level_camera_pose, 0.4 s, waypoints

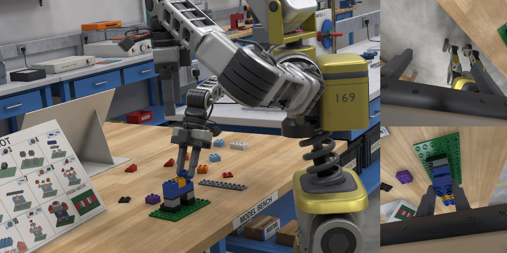R -57 527 1700, -26 91 -32, 78 0 -62, 30. L -56 248 1278, 0 100 0, 9 0 100, 110. Base. Camera 628, -2 23 97, 100 8 0
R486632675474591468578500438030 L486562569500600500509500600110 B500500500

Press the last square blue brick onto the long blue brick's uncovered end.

R486632675475591468578500438020
